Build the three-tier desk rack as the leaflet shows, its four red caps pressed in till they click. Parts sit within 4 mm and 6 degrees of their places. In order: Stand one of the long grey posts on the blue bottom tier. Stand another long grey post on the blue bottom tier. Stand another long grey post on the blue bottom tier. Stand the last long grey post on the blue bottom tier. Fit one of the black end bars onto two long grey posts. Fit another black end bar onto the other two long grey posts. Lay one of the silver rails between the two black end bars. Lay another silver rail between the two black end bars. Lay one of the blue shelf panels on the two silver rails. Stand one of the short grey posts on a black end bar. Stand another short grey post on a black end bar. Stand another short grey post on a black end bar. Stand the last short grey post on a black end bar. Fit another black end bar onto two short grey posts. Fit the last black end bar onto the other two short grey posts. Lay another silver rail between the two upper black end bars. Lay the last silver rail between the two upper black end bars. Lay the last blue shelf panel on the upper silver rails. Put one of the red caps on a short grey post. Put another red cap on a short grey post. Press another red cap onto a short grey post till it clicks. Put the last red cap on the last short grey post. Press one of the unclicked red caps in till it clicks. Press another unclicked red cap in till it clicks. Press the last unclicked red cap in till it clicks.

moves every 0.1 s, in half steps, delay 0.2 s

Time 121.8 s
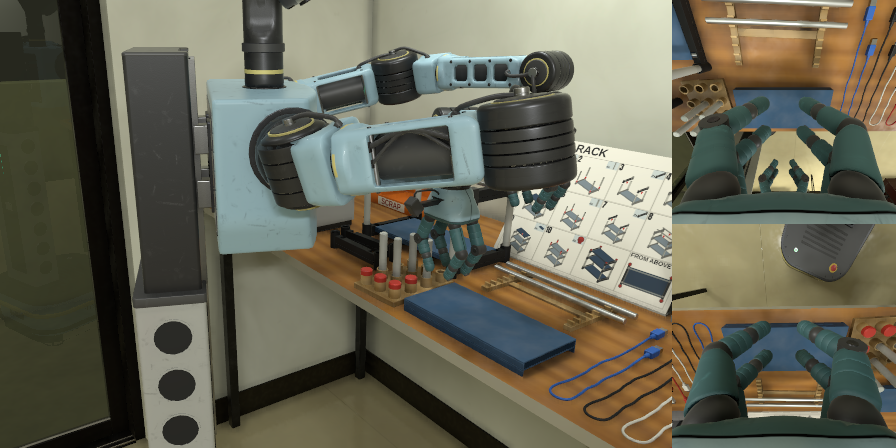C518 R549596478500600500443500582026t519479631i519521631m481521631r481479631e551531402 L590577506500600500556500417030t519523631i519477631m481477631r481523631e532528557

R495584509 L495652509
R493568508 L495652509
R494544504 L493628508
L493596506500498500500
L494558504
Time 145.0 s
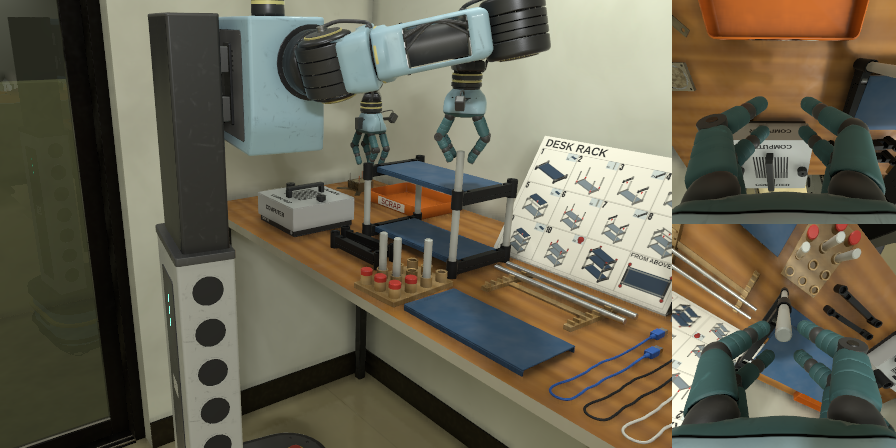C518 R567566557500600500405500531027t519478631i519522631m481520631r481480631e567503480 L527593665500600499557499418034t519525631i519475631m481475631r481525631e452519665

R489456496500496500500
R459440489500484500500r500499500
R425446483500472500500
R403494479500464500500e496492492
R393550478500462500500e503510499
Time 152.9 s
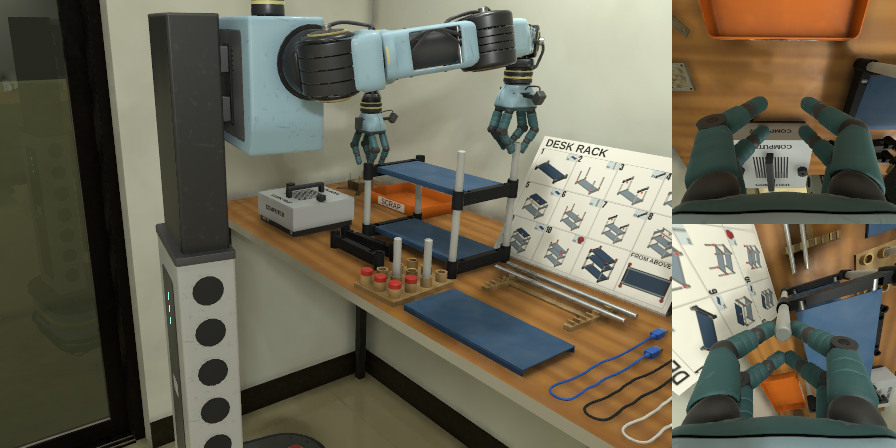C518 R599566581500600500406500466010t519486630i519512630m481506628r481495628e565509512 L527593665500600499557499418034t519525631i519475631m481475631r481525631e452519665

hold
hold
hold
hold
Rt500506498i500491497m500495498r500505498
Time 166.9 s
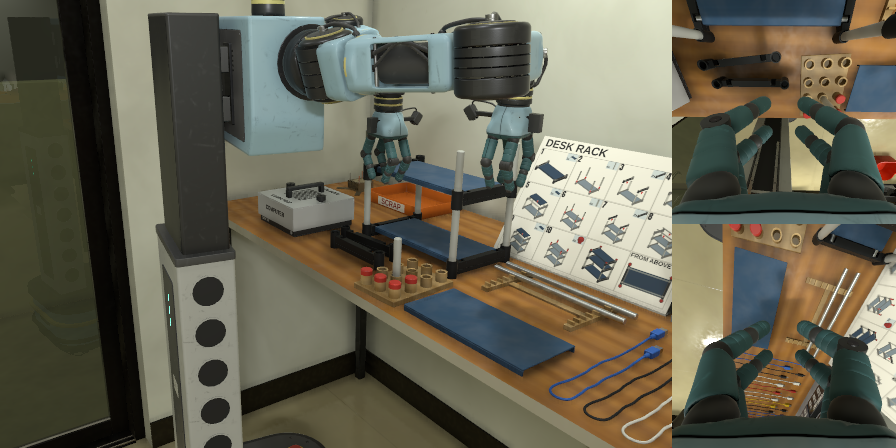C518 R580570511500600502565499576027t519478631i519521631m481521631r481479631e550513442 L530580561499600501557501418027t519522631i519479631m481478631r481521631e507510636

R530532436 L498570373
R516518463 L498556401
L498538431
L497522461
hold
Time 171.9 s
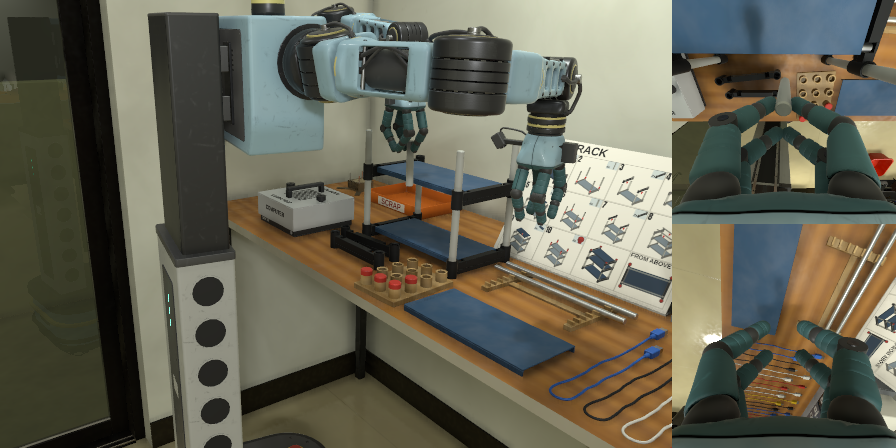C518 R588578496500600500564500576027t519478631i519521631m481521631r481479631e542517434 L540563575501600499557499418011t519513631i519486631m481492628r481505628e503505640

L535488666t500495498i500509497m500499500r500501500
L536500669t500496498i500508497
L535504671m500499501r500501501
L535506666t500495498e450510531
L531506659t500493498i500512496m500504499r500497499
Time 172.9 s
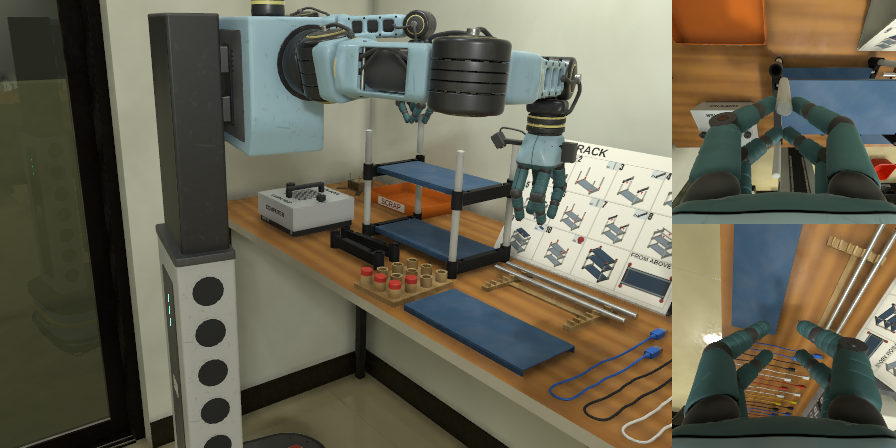C518 R588578496500600500564500576027t519478631i519521631m481521631r481479631e542517434 L553559632500600499557499418011t519513631i519486631m481492628r481505628e481508658

Lt500497499i500506498m500497501r500503501
Li500505498m500496501r500504501
L497500501t500498499i500504498m500496501r500504501
Lm500496501
Lm500499500
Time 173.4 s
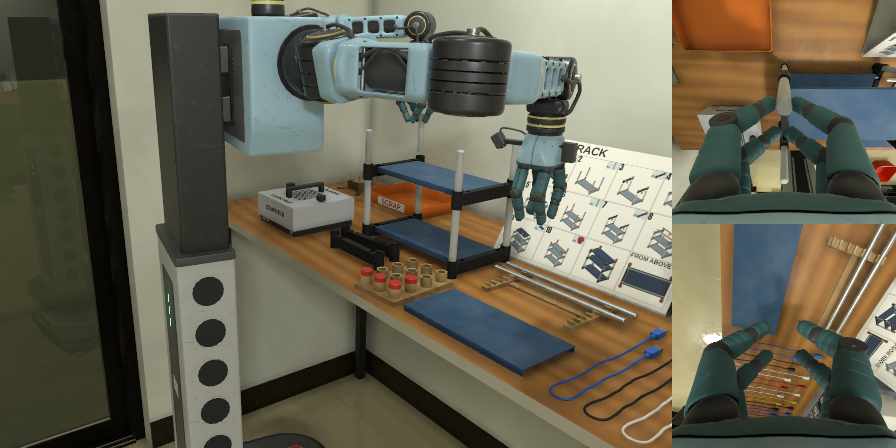C518 R588578496500600500564500576027t519478631i519521631m481521631r481479631e542517434 L554559636500600499557499418012t519513631i519485631m481489629r481509629e480508658

Lt500494498i500509497m500504499r500496499
L498502499t500491497i500513495m500509497r500491497
L498506499t500490496i500515494m500510496r500490496
L499510497502500501500t500491497i500513495m500506498r500494498
L499514497t500494498i500511497m500501500r500499500
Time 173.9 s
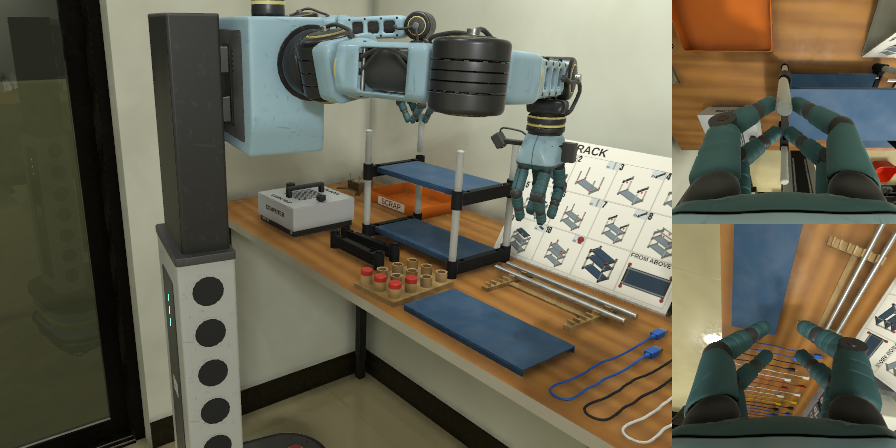C518 R588578496500600500564500576027t519478631i519521631m481521631r481479631e542517434 L554559636500600500557499418011t519513631i519486631m481491629r481506628e480508658

L500514496t500495498i500508497m500499500r500501500
L499516497t500496499i500507498m500498501r500503501
L496514499t500497499i500506498m500497501r500503501
L496516499t500498499i500505498m500496501r500504501
L498514499t500498499i500504498m500496501
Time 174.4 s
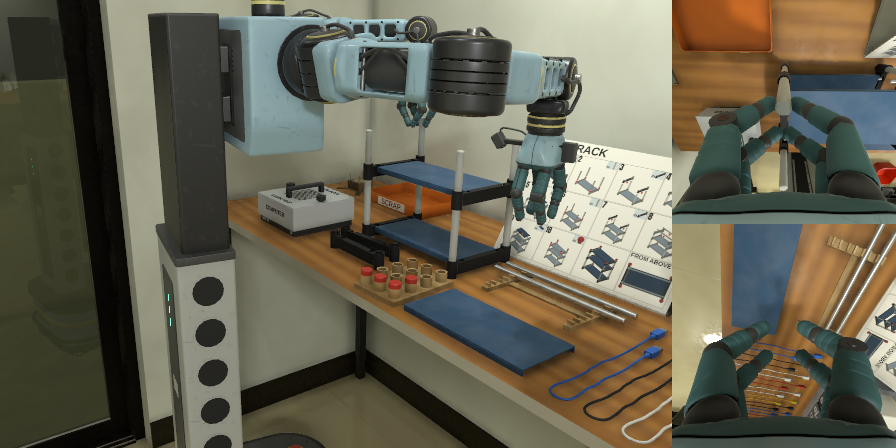C518 R588578496500600500564500576027t519478631i519521631m481521631r481479631e542517434 L554562636500600500557501418011t519513631i519486631m481491629r481507629e481509658

L498516499i500504499r500503501
L497514501t500496499i500506498m500501500r500499500
L497514501t500492498i500511496m500506498r500494498
L497514501t500491497i500513495m500508497r500492497
Lt500492497
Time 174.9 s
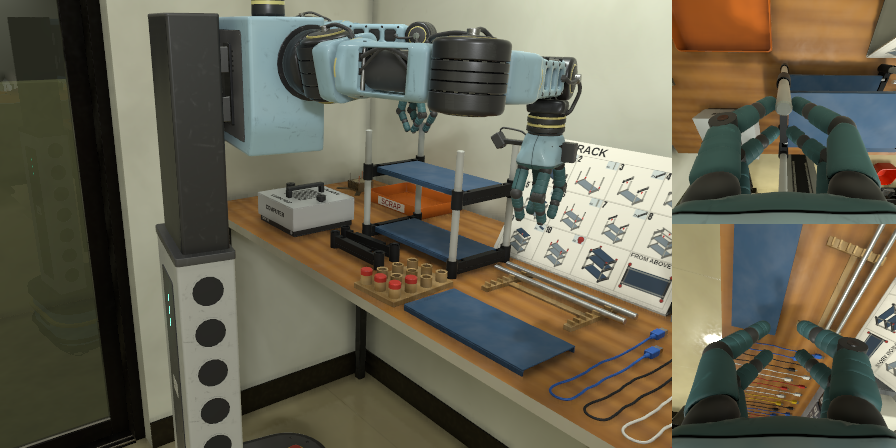C518 R588578496500600500564500576027t519478631i519521631m481521631r481479631e542517434 L554565636500600500557500418012t519514631i519485631m481488630r481510630e481510658

Lt500495498i500510497m500501500r500499500
L497498501t500497499i500507498m500497501r500503501
Li500506498
hold
hold
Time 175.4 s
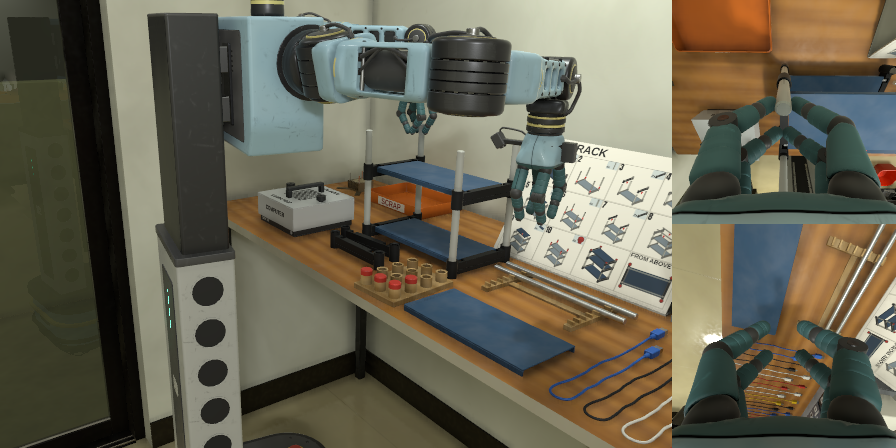C518 R588578496500600500564500576027t519478631i519521631m481521631r481479631e542517434 L554566636500600501557500418011t519513631i519486631m481491629r481507629e481511658

hold
L496500499
Lt500497499i500505498
Lt500499500i500502500
Lt500501500i500499500m500499500r500501500
Lt500503500i500497500m500497500r500503500
Lt500505499i500495499m500494500r500506500
Lt500509499i500492499m500492501r500511501
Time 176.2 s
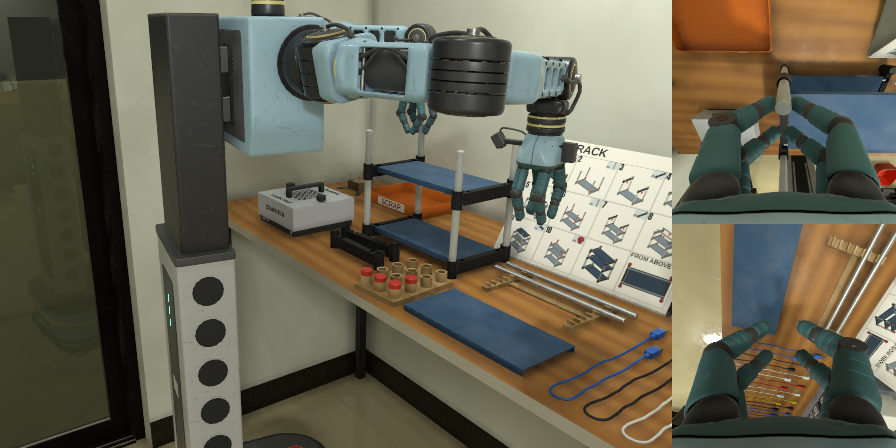C518 R588578496500600500564500576027t519478631i519521631m481521631r481479631e542517434 L554566636500600500557500418013t519514632i519485632m481489629r481508629e481511658

Lt500507500i500495500m500492502r500510502
Lt500504500r500508501
Lm500496501r500505501
hold
L497494501
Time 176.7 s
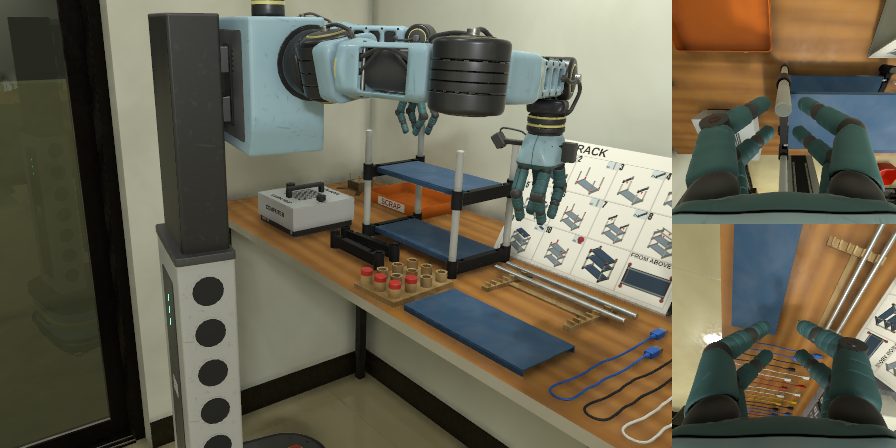C518 R588578496500600500564500576027t519478631i519521631m481521631r481479631e542517434 L554566636500600500557500418028t519522631i519478631m481480631r481519630e481511658

L496474499
L492452493501494498500
L474444467501472498500
L451450435501448498500
L431468409500426500500
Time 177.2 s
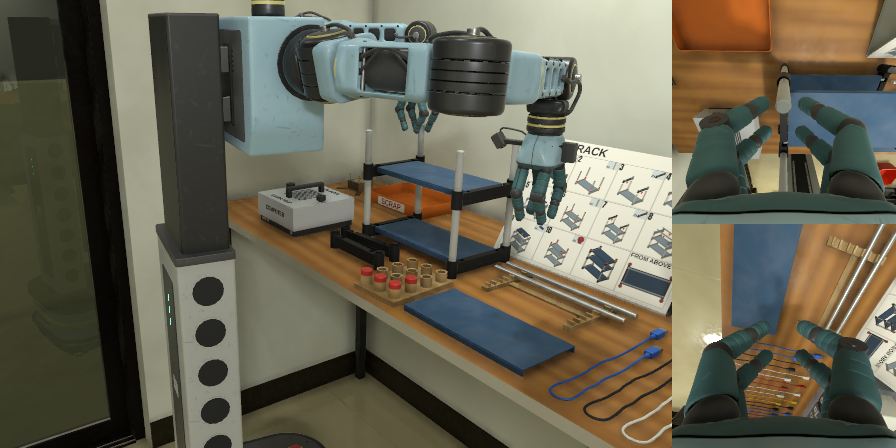C518 R588578496500600500564500576027t519478631i519521631m481521631r481479631e542517434 L554563635500600500557500418029t519522631i519478631m481478631r481521631e480510658

L421480396498414499500
L417490391497408501500
L415498388497406501500e494482500
L417516389497406501500e504484495
L419538391497410501500
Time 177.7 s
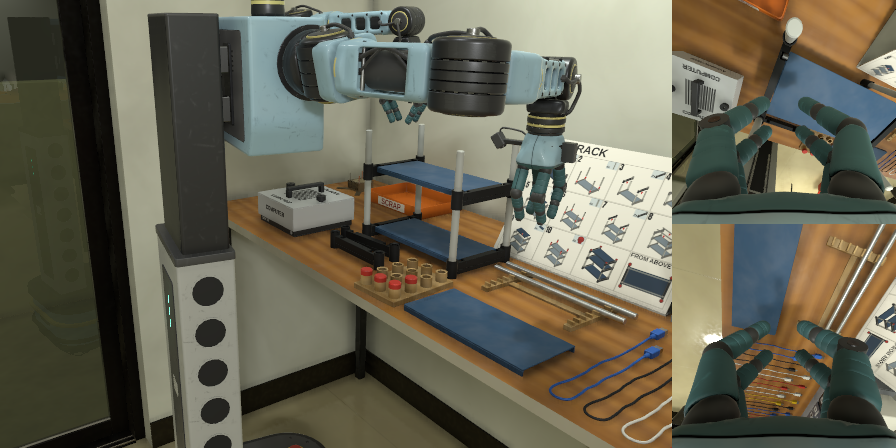C518 R588578496500600500564500576027t519478631i519521631m481521631r481479631e542517434 L543556619501600501587499451029t519522631i519478631m481478631r481521631e477506659

L425574402497418501500
L432608411497426501500
L440636420496434500500
L444648426496440500500
L449654435496448500500
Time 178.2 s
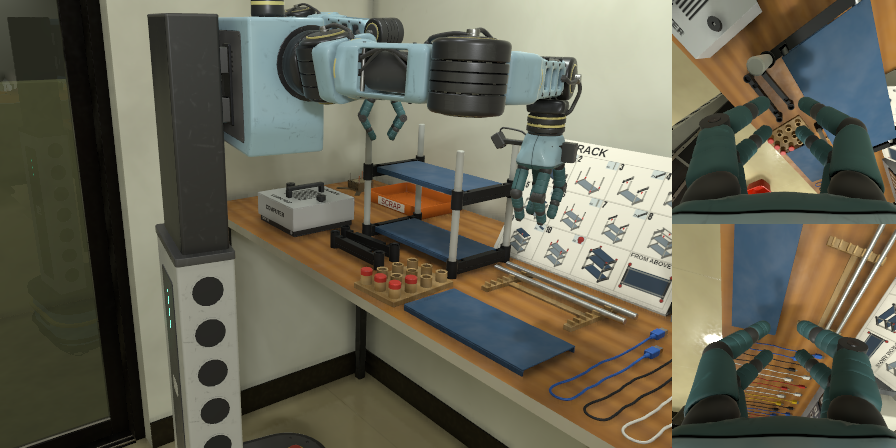C518 R588578496500600500564500576027t519478631i519521631m481521631r481479631e542518434 L529565599501600501600499508029t519522631i519478631m481478631r481521631e480506658

L452656440498452499500e555572473
L456654446498458499500e550578469
L462644452498462499500e545578465
L469618463498470499500
L476590472498476499500
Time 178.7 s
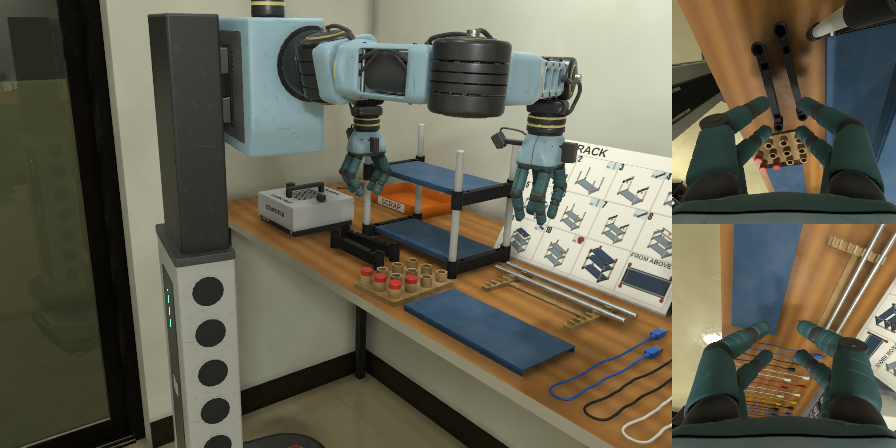C518 R588578496500600500564500576027t519478631i519521631m481521631r481479631e542518434 L519595586500600500590500543029t519522631i519478631m481478631r481522631e490519653

L485554484
hold
hold
L496502500
hold
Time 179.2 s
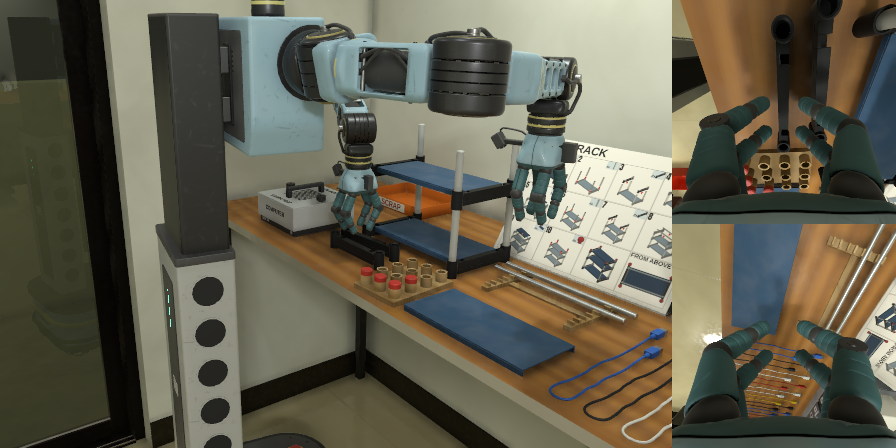C518 R588578496500600500564500576027t519478631i519521631m481521631r481479631e542517434 L516612580500600500583500556029t519522631i519478631m481478631r481522631e495529649

hold
L497516503
L497534503
L497552503500498500500
L497558503
L496554500
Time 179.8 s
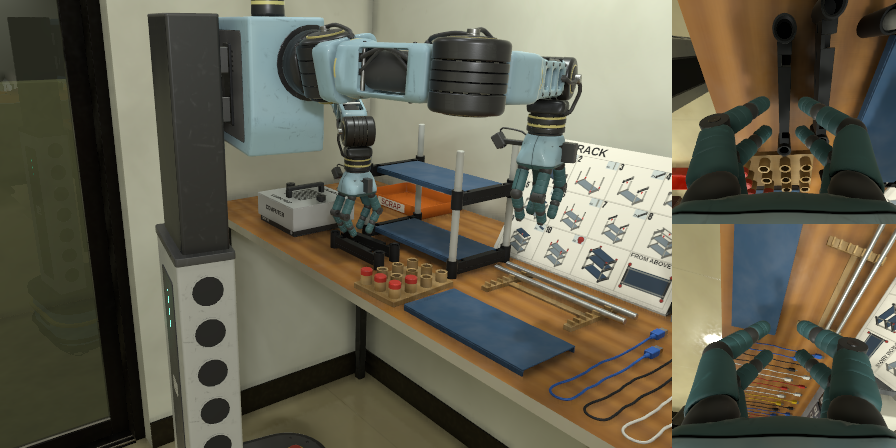C518 R588578496500600500564500576027t519478631i519521631m481521631r481479631e542517434 L515615581500600500582500557029t519522631i519478631m481478631r481522631e494531648

L496548500
L497532501
hold
hold
hold
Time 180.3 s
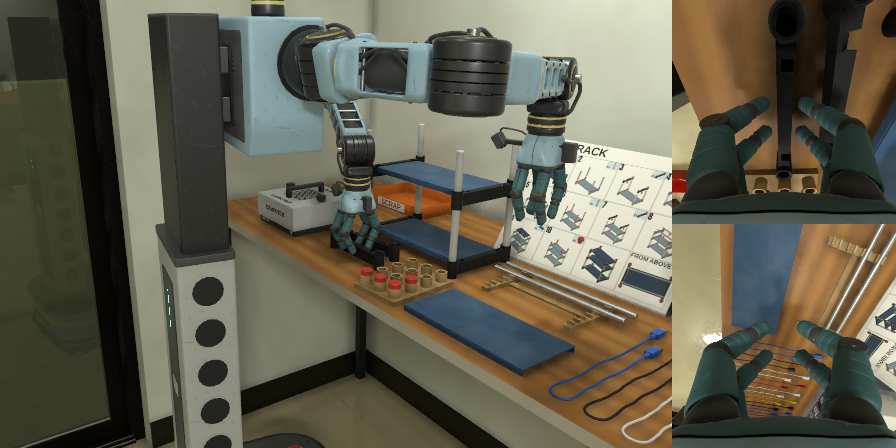C518 R588578496500600500564500576027t519478631i519521631m481521631r481479631e542517434 L515625581500600500582501557029t519522631i519478631m481478631r481522631e495536647

hold
Lt500496500i500505500m500505500r500496500
hold
Lt500496500i500505500r500496500
Lt500496500i500505500m500505500r500496500
Lt500496500i500505500m500505500r500496500
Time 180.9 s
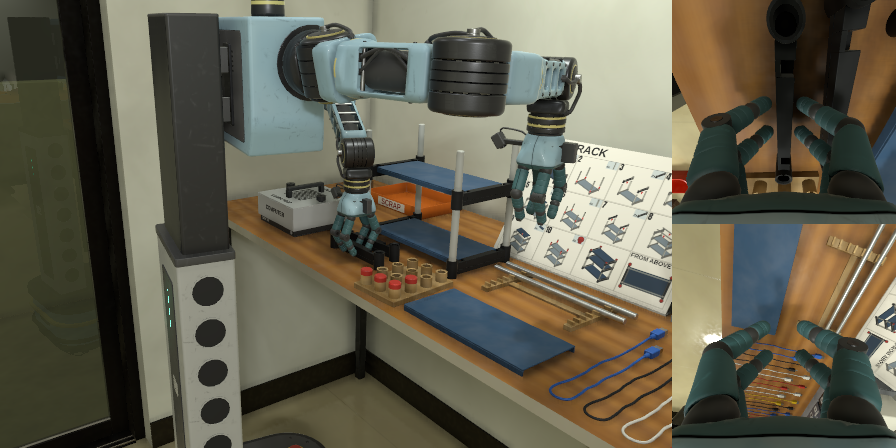C518 R588578496500600500564500576027t519478631i519521631m481521631r481479631e542517434 L515626581500600500582500557023t519520631i519481631m481481631r481519631e494537647

Lt500496500r500496500
Lt500497499i500506498m500505498r500495498
Lt500489495i500518491m500518491r500482492
L497496501t500482491i500529484m500529484r500471485
L497476501t500482491i500528484m500528484r500472485
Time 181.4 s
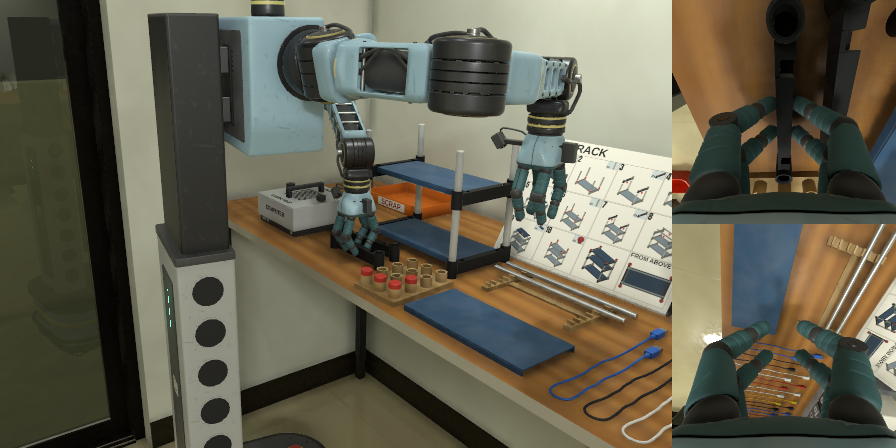C518 R588578496500600500564500576027t519478631i519521631m481521631r481479631e542517434 L515626581500600500582500557013t519515631i519486631m481486631r481515631e494537647

L499450502t500482491i500528484m500528484r500472484e501468509
L502412507501506498500i500529483m500529483r500471483e494446521
L504380512500512500500t500482491i500530482e491424524
L507356522500520500500m500530482
L507342526500524500500
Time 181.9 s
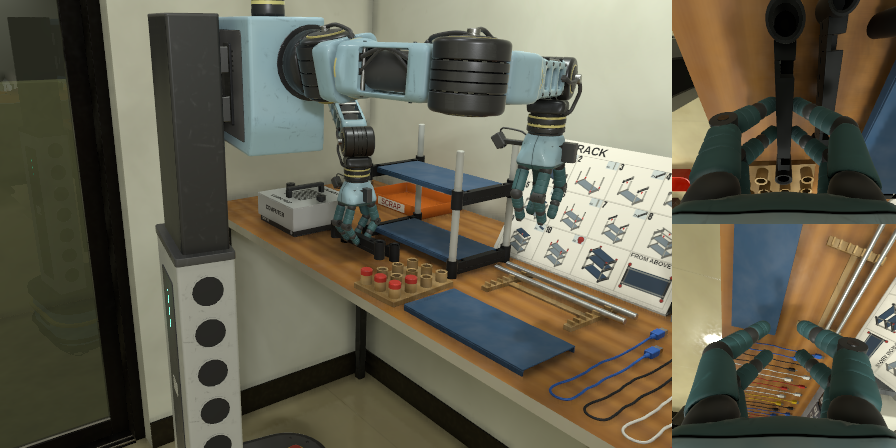C518 R588578496500600500564500576027t519478631i519521631m481521631r481479631e542517434 L515617581501600500583500556010t519513630i519487630m481487630r481513630e494533648

L509338529500526500500
L510336531500528500500
L510336531502528501500
L510336531502528501500e456422516
L510336531501528503500e458426510
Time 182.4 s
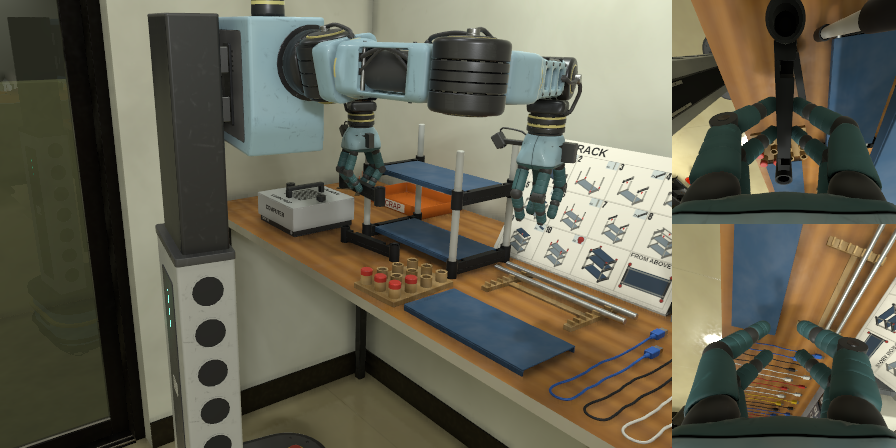C518 R588578496500600500564500576027t519478631i519521631m481521631r481479631e542517434 L518587586501600499590499543010t519513630i519487630m481488630r481513630e488516654

L513340535499532502500e456436509
L519362547499544502500
L528392563500560500500
L535432579500574500500
L539464591500584500500
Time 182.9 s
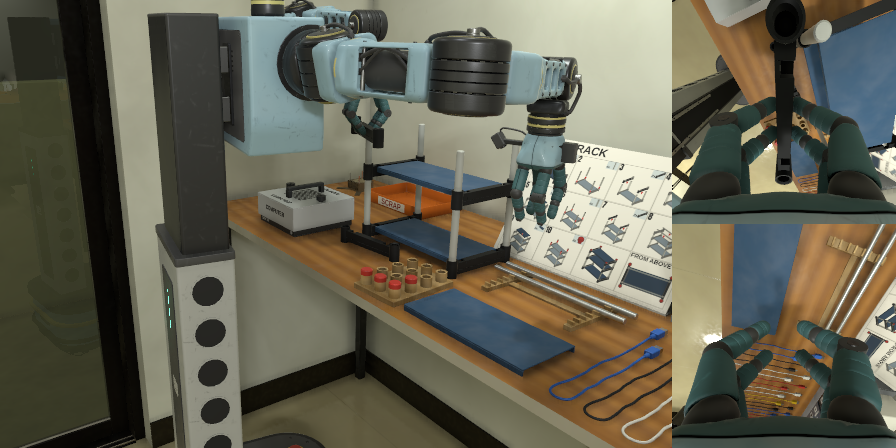C518 R588578496500600500564500576027t519478631i519521631m481521631r481479631e542517434 L521557594501600500598500521010t519513630i519487630m481488630r481513630e479503657

L541484596502588501500
L543496599502588501500
L544500599503590499500
L543504599503588499500
L542510594501586498500e485514507
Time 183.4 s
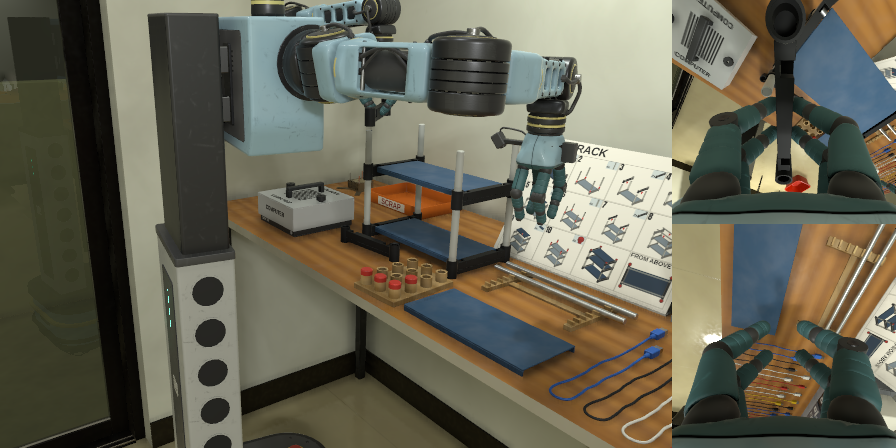C518 R588578496500600500564500576027t519478631i519521631m481521631r481479631e542517434 L529550611500600499594500466010t519513630i519487630m481488630r481513630e472505661

L537516586501578498500r500470482
L530518570501564498500
L521516553503548499500
L514512533503530499500
hold
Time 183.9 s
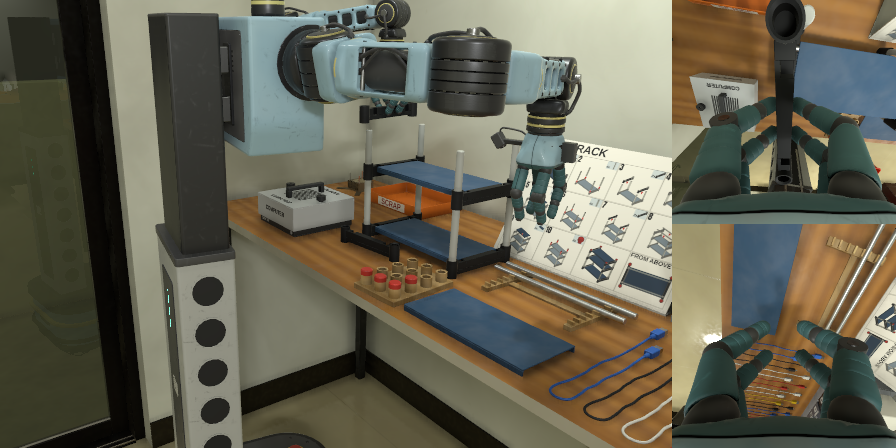C518 R588578496500600500564500576027t519478631i519521631m481521631r481479631e542517434 L537553628500600499564499423010t519513630i519487630m481488630r481513630e469508662

hold
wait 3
L498500499
L500502494
L503504491
L504506489503500499500
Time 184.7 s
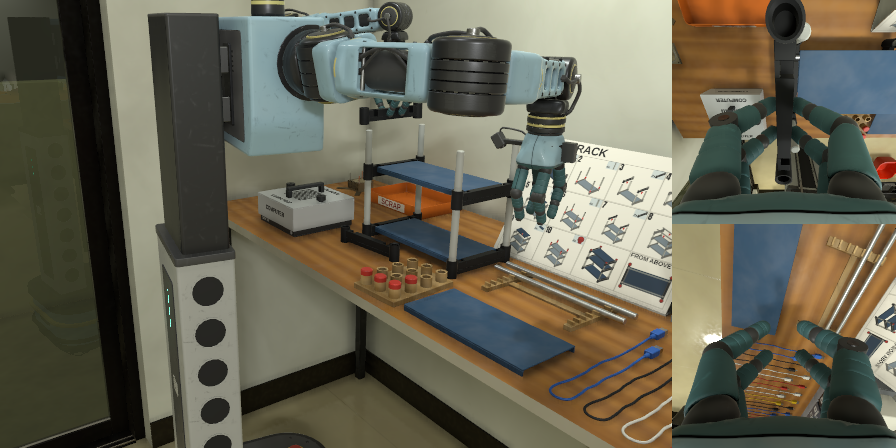C518 R588578496500600500564500576027t519478631i519521631m481521631r481479631e542517434 L538554631500600500556500417010t519513630i519487630m481488630r481513630e469509662

L505506487
L505506487
L505506487502502501500
L505506487
L504506489
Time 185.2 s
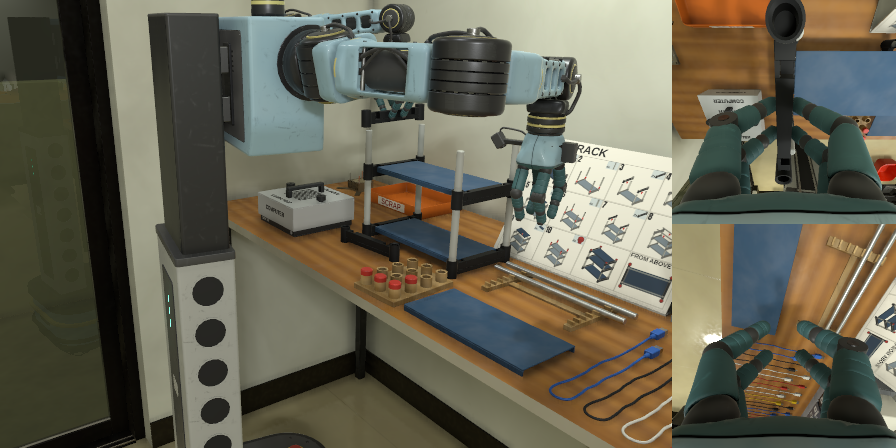C518 R588578496500600500564500576027t519478631i519521631m481521631r481479631e542517434 L539555629501600501556500417010t519513630i519487630m481488630r481513630e470509662

L503508492503500499500
L500512496
L499514497
L499514497
L498514499
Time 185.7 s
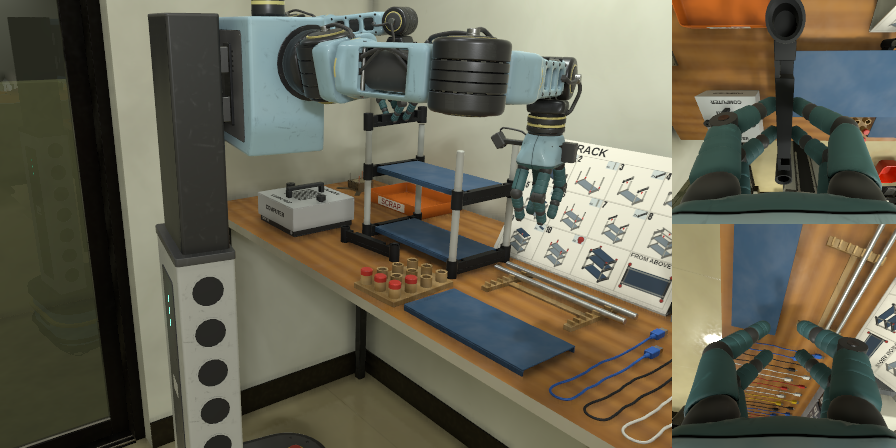C518 R588578496500600500564500576027t519478631i519521631m481521631r481479631e542517434 L541557627500600502556502417010t519513630i519487630m481488630r481513630e473509661

L498514499
L498514499
L498514499
L497514501
L496514500
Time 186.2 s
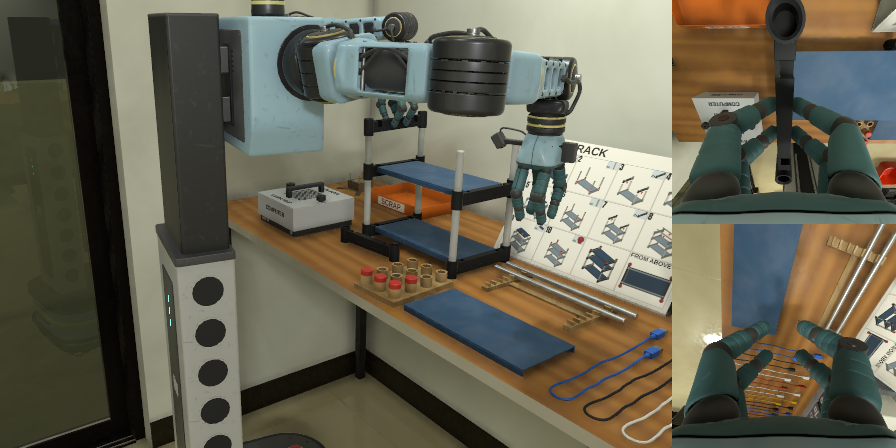C518 R588578496500600500564500576027t519478631i519521631m481521631r481479631e542517434 L541560626501600502556502417010t519513630i519487630m481488630r481513630e473510661

L496510500
hold
L497498501
hold
hold
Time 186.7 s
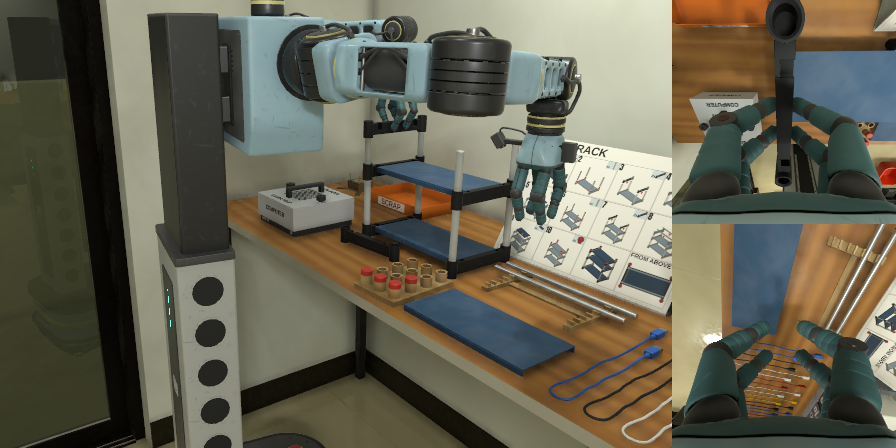C518 R588578496500600500564500576027t519478631i519521631m481521631r481479631e542517434 L541562626500600502556502417010t519513629i519487630m481488630r481513630e473511661

hold
hold
hold
R484490520 Lt500489495i500520490m500520490r500481490
R470482542500502500500 Lt500498500i500504499m500503499r500497499
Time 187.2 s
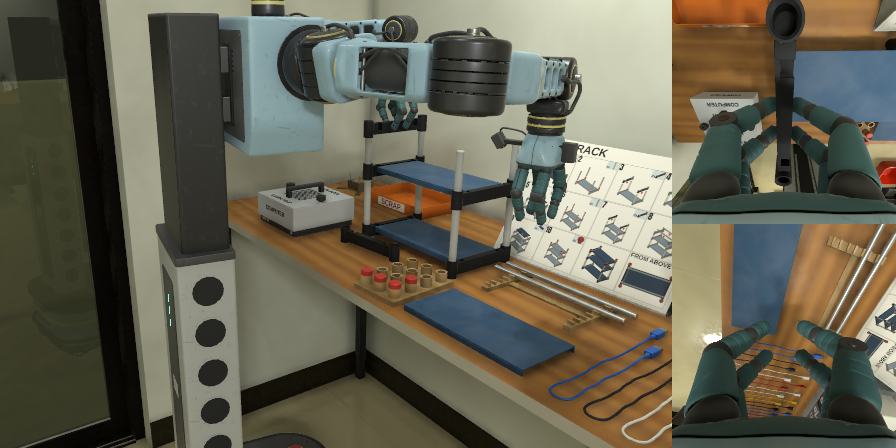C518 R588578496500600500564500576027t519478631i519521631m481521631r481479631e542517434 L541561626500600502556502417010t519513630i519487630m481488630r481513630e473511661

R448466579500504500500 Lt500502500i500498500m500498500r500502500
R429456606500506500500 L497496501t500503500i500496500m500496500r500503500
R416448625500506500500 L497474501t500503500i500496500m500496500r500503500
R409444633500506500500e569464574 L494452511
R405442638502506501500e572454593 L482444544498500499500i500497500m500497500r500502500
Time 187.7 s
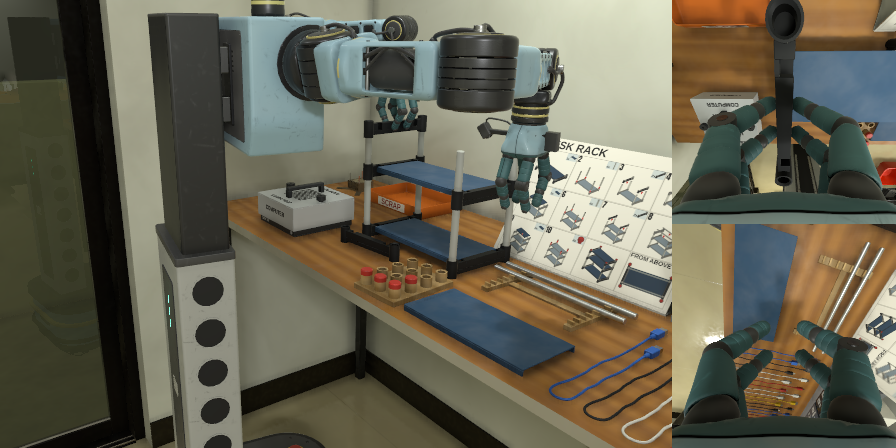C518 R582574505501600500566500575027t519478631i519521631m481521631r481479631e546516437 L541561626500600502556502417015t519516630i519485631m481485630r481516630e473511661

R404442639502508501500 L466452586t500502500i500497500m500497500r500503500
R402442639502508501500 L451486623497500501500t500503501i500497500m500497501r500503501
R401446641502508501500 L442518645497500501500
R402468639501506503500 L443542649497500501500
R405496638501506503500e542472654 L446550642t500501500m500499500
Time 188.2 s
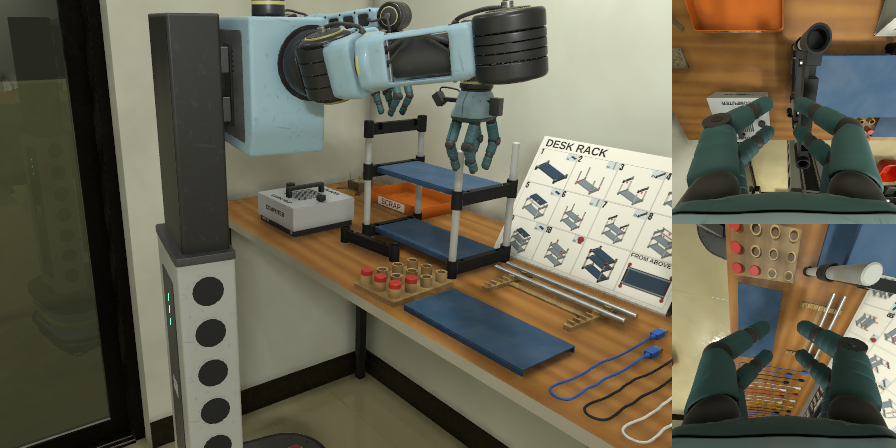C518 R565563531501600500569499572027t519478631i519521631m481521631r481479631e559508455 L537553636501600501556501417022t519519630i519481631m481481630r481519630e466510663

R410538629501506503500e531490654 L455544616500500500500
R415572622502506501500e520508654 L465536585500500500500
R419596617502506501500e511528651 L477522551
R422604614504506501500e498542651
R422610614504506501500e487552646
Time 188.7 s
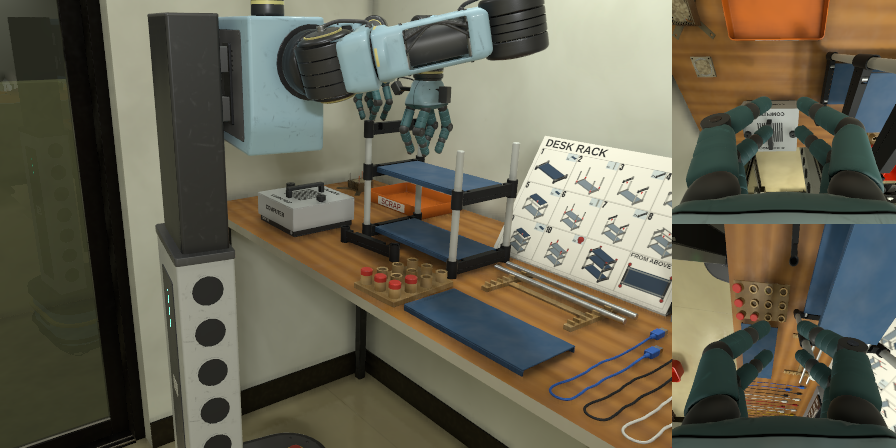C518 R547564558501600499572500569027t519478631i519521631m481521631r481479631e567503485 L527562662500600499556499417025t519521631i519479631m481479631r481521631e451515665

R423612612504506500500e473556643
R427620605504506500500e464566632
R433628595e456572620
R447638574503504499500
R461638554
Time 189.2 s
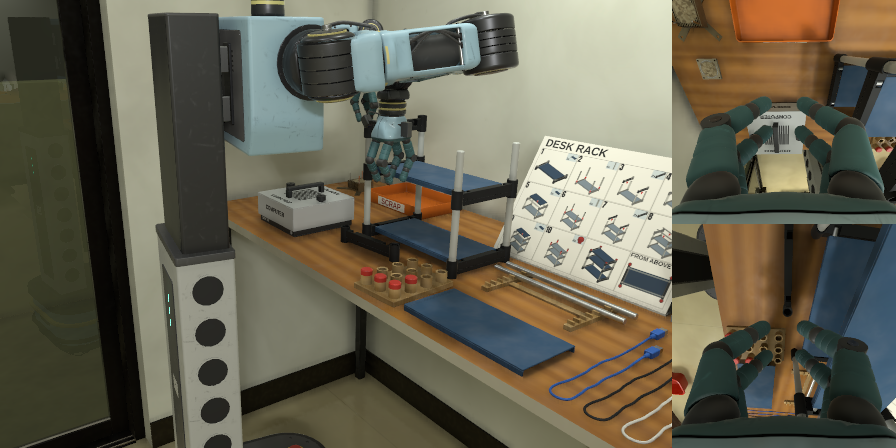C518 R532585580500600499575501566027t519478631i519521631m481521631r481479631e565512514 L526563666500600500556499417025t519521631i519479631m481479631r481521631e449515665

R474618535
R484592522
R491556512
R496530505
hold
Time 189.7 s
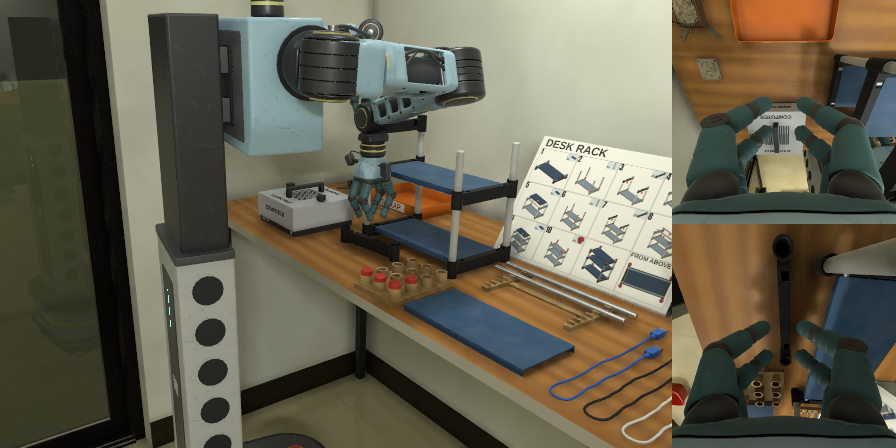C518 R524609591501600499577501564027t519478631i519521631m481521631r481479631e557526528 L526563666500600500556499417025t519521631i519479631m481479631r481521631e449515665

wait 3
R499498497
hold
R500498496 L500498496
L500496494
hold
hold
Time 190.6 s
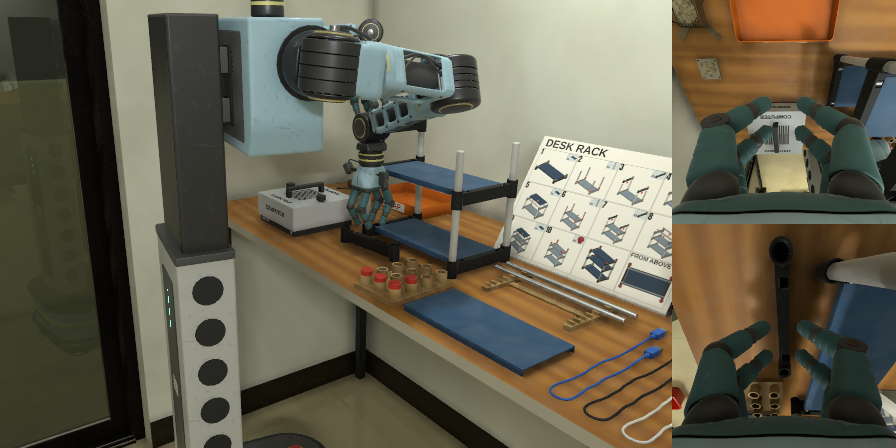C518 R523613592501600500576500564027t519478631i519521631m481521631r481479631e556529529 L526563666500600500556499417025t519521631i519479631m481479631r481521631e449515665

L500498496
hold
hold
R499516497
R496532499
R496548499
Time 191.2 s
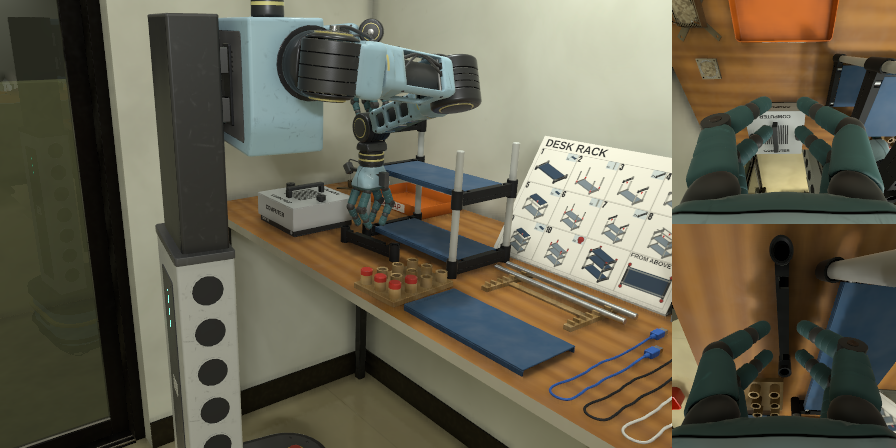C518 R524613592501600500576500564027t519478631i519521631m481521631r481479631e556529529 L526563665500600500556499417025t519521631i519479631m481479631r481521631e450515665

R496552499502498501500e485528512
R499550497e486526510
R499544497e489520507
R499530497
R499516497
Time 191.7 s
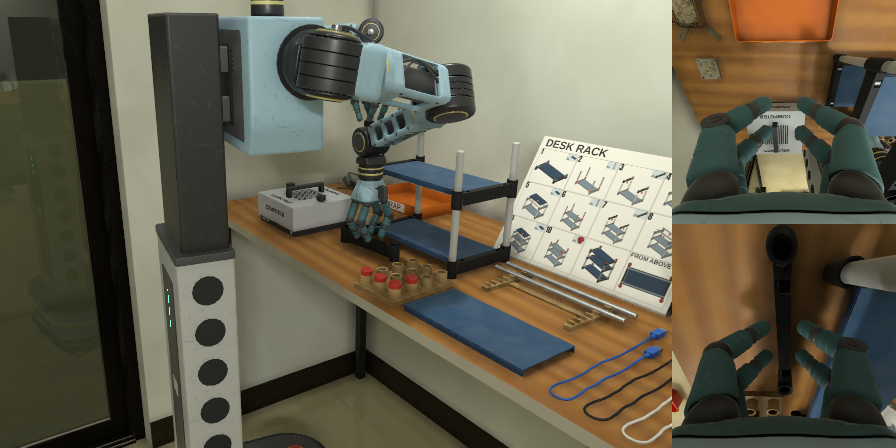C518 R523622592500600500576500565027t519478631i519521631m481521631r481479631e554533530 L526563665500600499556499417025t519521631i519479631m481479631r481521631e450515665

hold
hold
hold
Rt500505500i500495500m500496500r500504500
hold
Rt500505500m500496500r500504500
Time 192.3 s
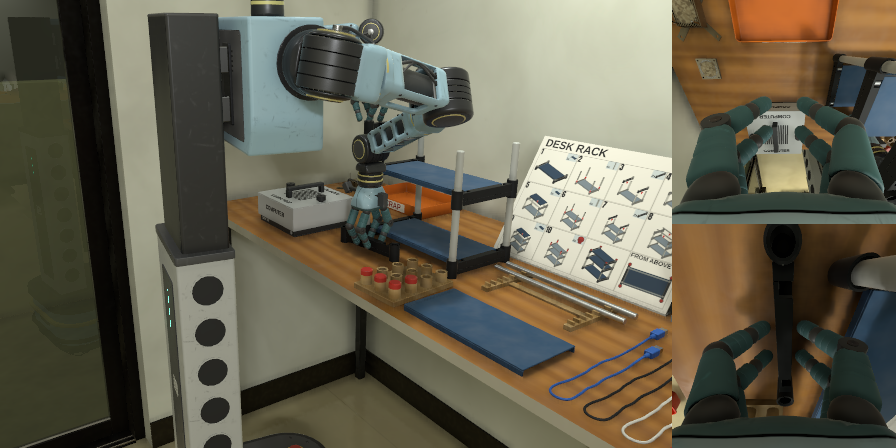C518 R523625592500600500576500565027t519478631i519521631m481521631r481479631e553535531 L526563665500600500556499417025t519521631i519479631m481479631r481521631e450515665

Rt500505500i500495500m500496500r500504500
Ri500496500m500496500r500504500
Rt500501500i500499500m500499500r500501500
Rt500509496i500487495m500487495r500512495
Rt500517492i500476488m500477489r500523489
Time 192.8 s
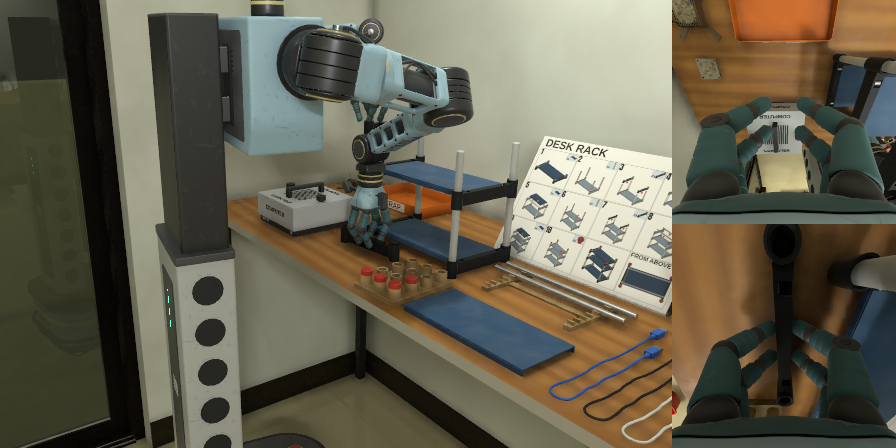C518 R523625592500600500576500565014t519485632i519515631m481516631r481485631e553535531 L526563665500600500556499417025t519521631i519479631m481479631r481521631e450515665

R499496497t500518491i500473486m500474487r500525487
R499474497t500516492i500475487m500477488r500523488
R501446498t500515493r500522489
R504404495500496500500
R510370491500492500500m500477488
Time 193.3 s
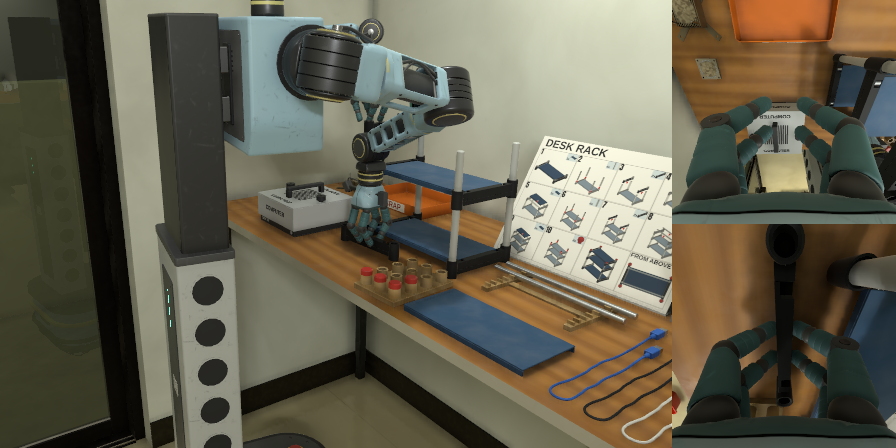C518 R523623592500600500576500565010t519487630i519514630m481513630r481487630e553534531 L526563665500600499556499417025t519521631i519479631m481479631r481521631e450515665

R517346487498488499500e529418472
R523334485498484499500e529410468
R530330481498478499500e525408462
R541334475500470500500
R563348461498456499500
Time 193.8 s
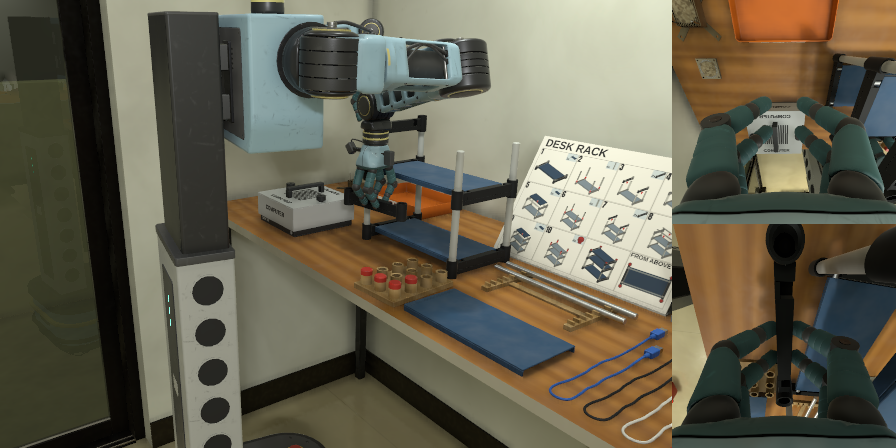C518 R526597591501600500572499570010t519487630i519514630m481513630r481487630e559522526 L526563665500600499556499417025t519521631i519479631m481479631r481521631e450514665

R586366451498440499500
R608390437497426501500
R626406429497414501500
R635418424497408501500
R639422423498406499500e514480403
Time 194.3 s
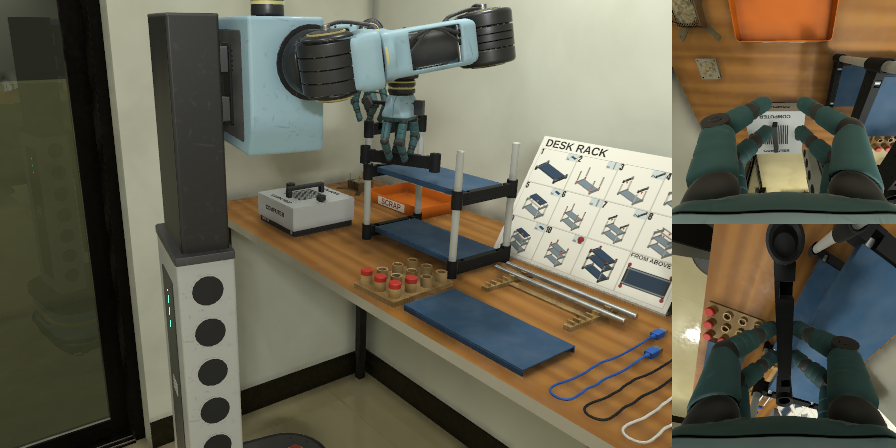C518 R541570583501600501543499590010t519487630i519514630m481513630r481487630e565508512 L526563665501600499556499417025t519521631i519479631m481479631r481521631e450515665

R639424423498406499500
R637430423498406499500
R632446425498410499500
R624466430499416497500
R602488442499432497500
